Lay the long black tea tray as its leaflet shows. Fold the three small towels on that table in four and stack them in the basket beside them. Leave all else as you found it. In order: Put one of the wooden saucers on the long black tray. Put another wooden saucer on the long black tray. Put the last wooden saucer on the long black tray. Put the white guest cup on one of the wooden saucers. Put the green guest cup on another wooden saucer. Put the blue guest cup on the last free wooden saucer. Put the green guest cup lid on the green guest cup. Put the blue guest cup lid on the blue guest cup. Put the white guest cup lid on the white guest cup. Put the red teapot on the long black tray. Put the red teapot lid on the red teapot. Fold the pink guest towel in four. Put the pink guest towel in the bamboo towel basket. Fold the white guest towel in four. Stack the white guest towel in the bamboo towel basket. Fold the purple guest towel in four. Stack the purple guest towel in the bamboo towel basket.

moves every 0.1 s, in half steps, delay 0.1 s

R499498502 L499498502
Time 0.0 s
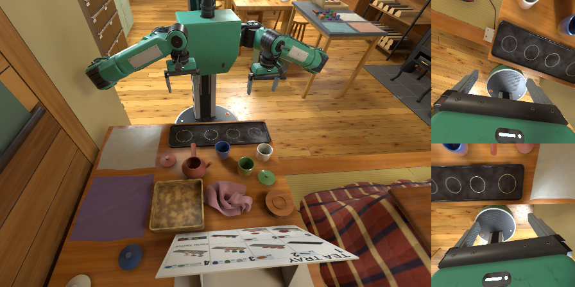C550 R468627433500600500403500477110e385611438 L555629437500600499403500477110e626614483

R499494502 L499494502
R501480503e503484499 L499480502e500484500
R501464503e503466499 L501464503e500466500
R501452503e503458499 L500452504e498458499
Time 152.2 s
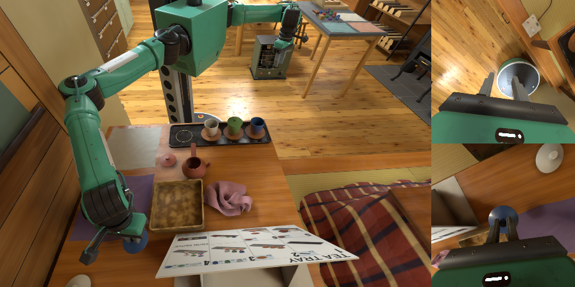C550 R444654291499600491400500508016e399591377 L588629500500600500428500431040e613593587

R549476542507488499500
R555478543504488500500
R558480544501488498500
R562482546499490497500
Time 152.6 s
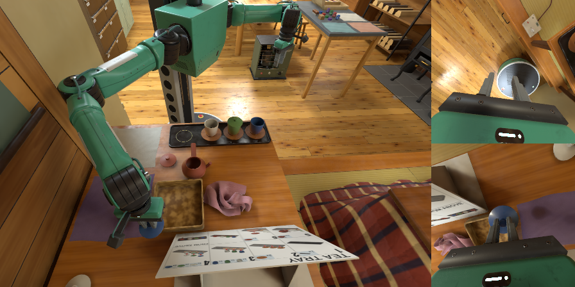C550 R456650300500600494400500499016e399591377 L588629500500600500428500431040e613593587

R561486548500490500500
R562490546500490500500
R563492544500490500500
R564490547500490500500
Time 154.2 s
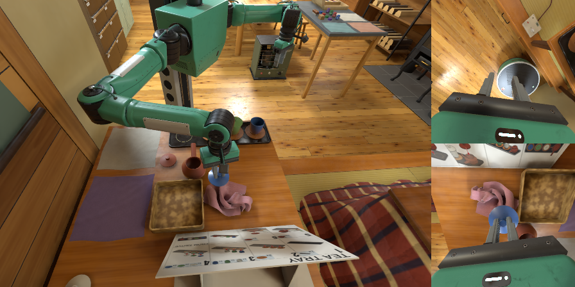C550 R504645337502600492404500473016e415594369 L588629500500600500428500431040e613593587

hold
R523496525500496500500
R545494549500490500500
R551494559497488501500
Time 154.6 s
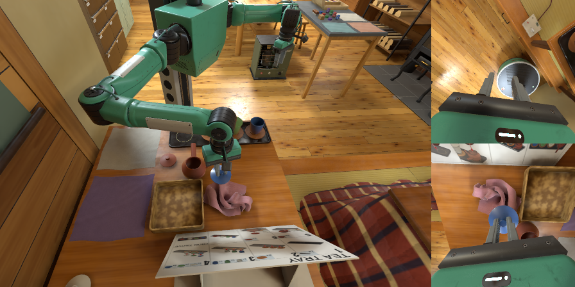C550 R509644342503600492405500469016e418595368 L588628500500600500428500431040e613593587

R546494556498490499500
R542494554500490500500
R540494555500488500500
R540494555499488497500
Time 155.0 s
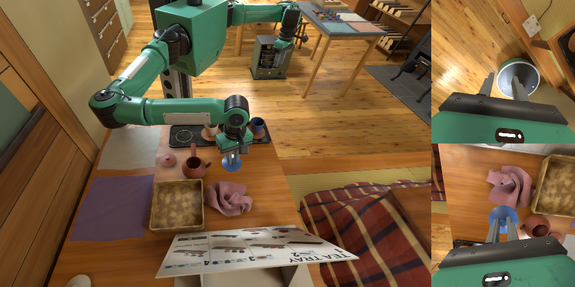C550 R519644353504600491408500461016e425596366 L588629500500600500428500431040e613593587

R539496557499488497500e536496491
R538496559500488500500e540496491
R534494557500488500500e539506493
R534496559498488499500e541510493
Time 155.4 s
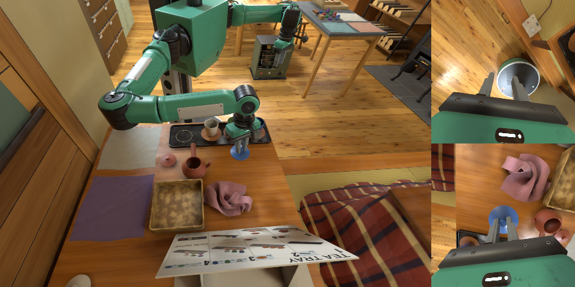C550 R527643365505599491412501453016e432596364 L588628500500600500428500430040e613593587

R531498560498488499500e543506494
R530498561498488499500e543500494
R530498561500488500500e545504495
R530496561500488500500e545504495
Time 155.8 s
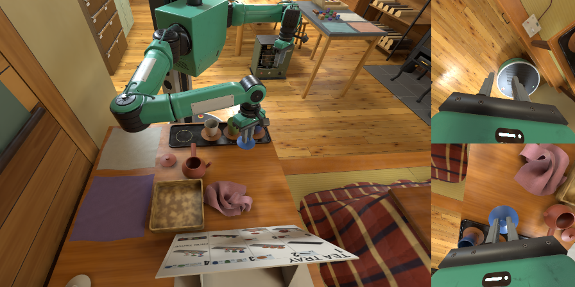C550 R534643378506599491416500445016e441597363 L588629500500600500428500431040e613593587

R528498561498488499500e548502497
R528498561499488497500e547504499
R530496561501488498500e549510500
R530496561500490500500e557508501
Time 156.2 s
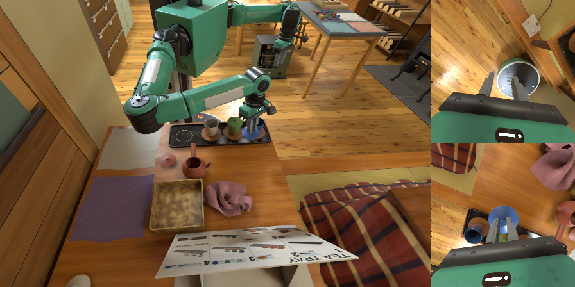C550 R541643391508599491421501438016e451598363 L588628500500600500428500431040e613593587

R527500562498488499500e555504502
R528498561498488499500
R528498561498488499500
R528498561498488499500
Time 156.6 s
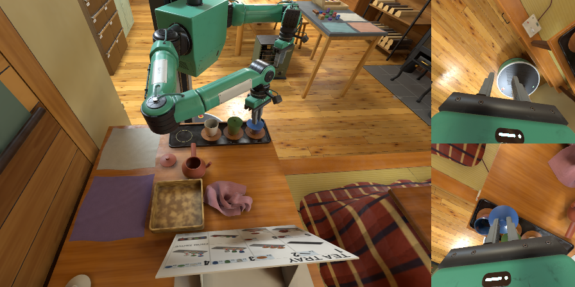C550 R547643405509599491427500431016e463599364 L588629500500600500428500431040e613593587

R528498561500488500500
R528500561500488500500
R527504558499490497500
R517510542499492497500
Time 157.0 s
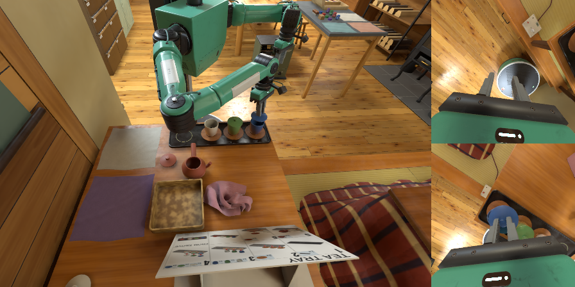C550 R554644417511599491433500425016e475600366 L588629500500600500428500431040e613593587

R506516523
R501520512
R499518506
R498512504
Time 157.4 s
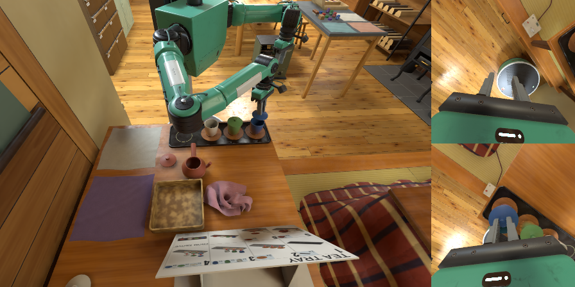C550 R555648421511599491435501424016e478602367 L588629500500600500428500431040e613593587

R499506502
R497502501
hold
hold
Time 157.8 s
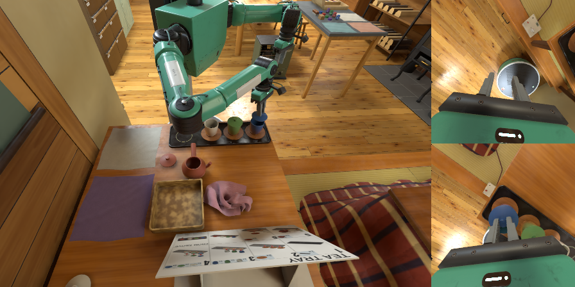C550 R555649421511599491435501424016e478603367 L588629500500600500428500431040e613593587

hold
hold
hold
hold
R497500501
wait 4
R500502500
R497506501
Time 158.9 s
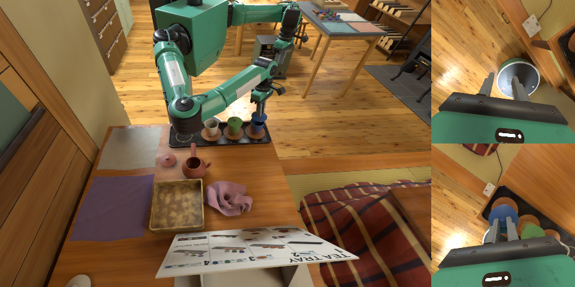C550 R554650421511599491435501424016e478603367 L588629500500600500428500431040e613593587

R497508501
R497508501
R497510501
R497510501
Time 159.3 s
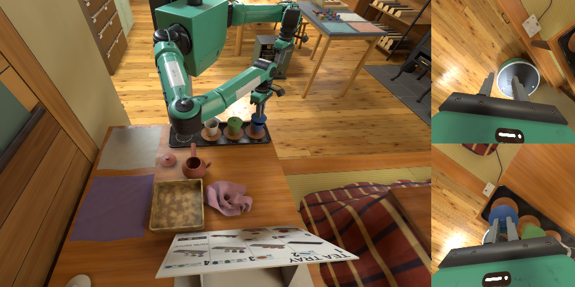C550 R554652421511599491435501424016e477604367 L588629500500600500428500431040e613593587

R497508501
R497508501
R497510501
R497508501
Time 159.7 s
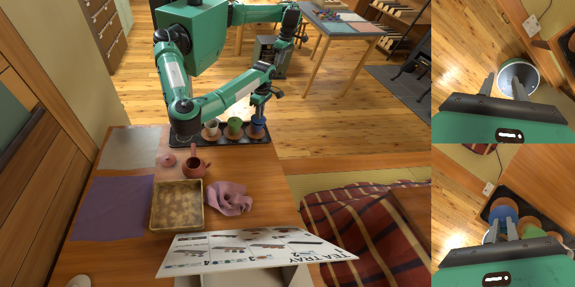C550 R554654421511599491435501424016e477605367 L588629500500600500428500431040e613593587

R497506501
R497504501
hold
R499500502
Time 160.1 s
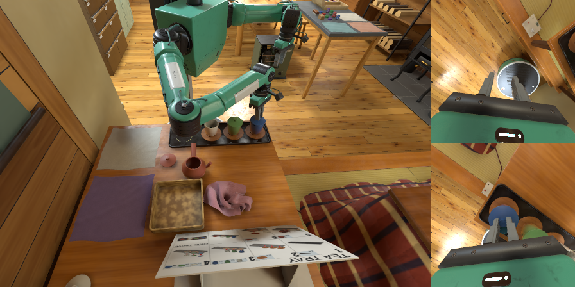C550 R554656421511599491435501424016e477606367 L588629500500600500428500431040e613593587

R499500502
R499502502
hold
R498502499
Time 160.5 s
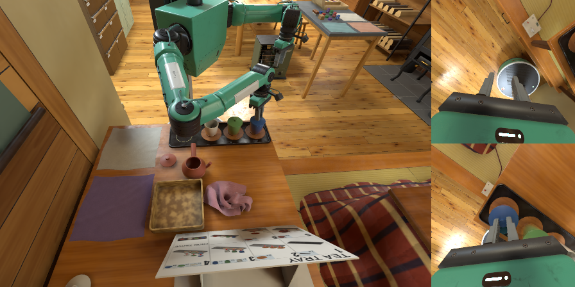C550 R554656421511599491435501424016e477606367 L588629500500600500428500431040e613593587

hold
R499502502
hold
R499500502
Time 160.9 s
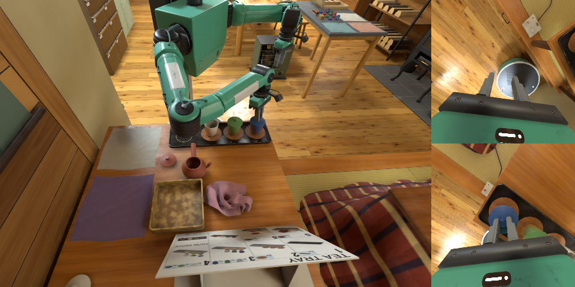C550 R554657421511599491435501424016e477607367 L588629500500600500428500431040e613593587

R497500501
R497502501
hold
R497498501
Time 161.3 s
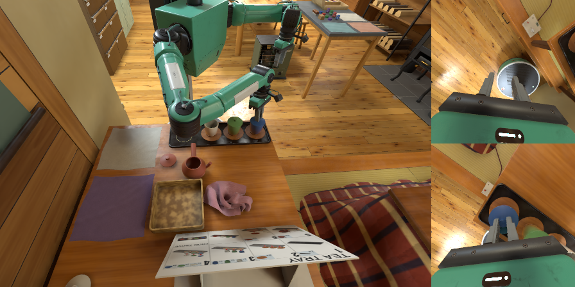C550 R554657421511599491435501424016e476607367 L588629500500600500428500431040e613593587

hold
R500498500
hold
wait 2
R497498501500500500524
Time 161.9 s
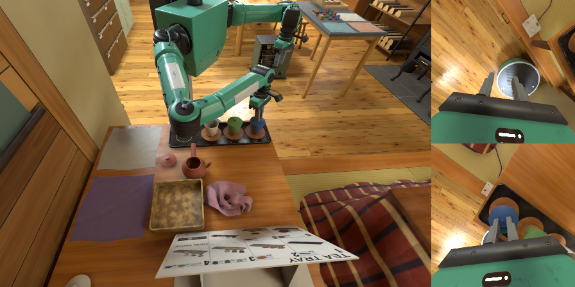C550 R554657421511599491435501424016e477607367 L588629500500600500428500431040e613593587

hold
hold
hold
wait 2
R499492502
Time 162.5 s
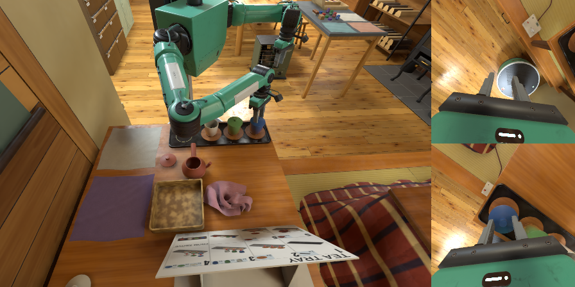C550 R554657421511599491435501424040e476607367 L588629500500600500428500431040e613593587

R499484502
R499472502
R497462501
R496456498
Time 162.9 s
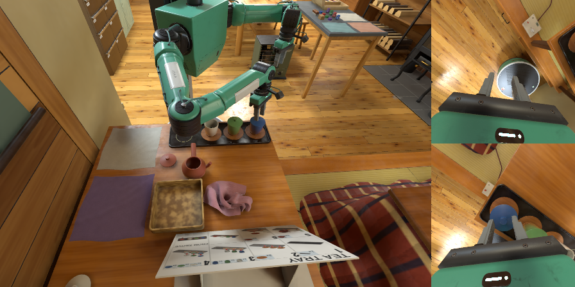C550 R554652421511599491435501424040e477604367 L588629500500600500428500431040e613593587

R495456496
R487458480499504502500
R477464464501508503500
R466476446504510502500
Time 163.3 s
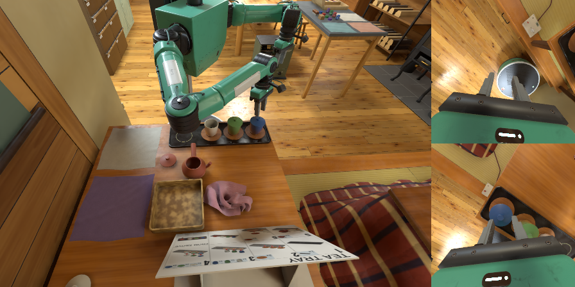C550 R552643417510599491433500426040e473600366 L588629500500600500428500431040e613593587

R458486431504512502500
R453494423504514502500
R453496423504514502500
R455496424501514503500
